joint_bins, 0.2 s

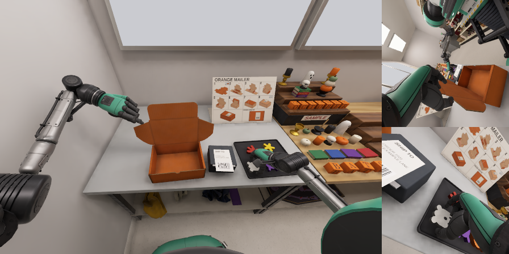R joints -24 40 12 118 29 -56 19, 382 -378 823, 0 -1 -100, 99 -11 0, 41, tips 15 8 125, 15 85 125, 6 44 74, -10 40 67, -22 39 60. L joints 55 25 -21 65 101 -107 -106, 521 136 1054, 14 -55 -82, 63 69 -36, 24, tips 15 -19 124, 15 -74 126, 6 -44 75, -10 -40 66, -21 -39 59. Torso joints 320. Base. Head -9 40. Camera 108 -13 1382, 72 -12 -68, -16 -99 1

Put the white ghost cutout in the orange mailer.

128 128 128 128 128 128 128 93 128 131 128 128 124 128 128 128 128 128 128 128 128 128 128 128 128 128 128 128 128 128 66 128 128 128 128 128 128 128 128 128 128 128 128 128 128 128 128 128 128 128 128 128
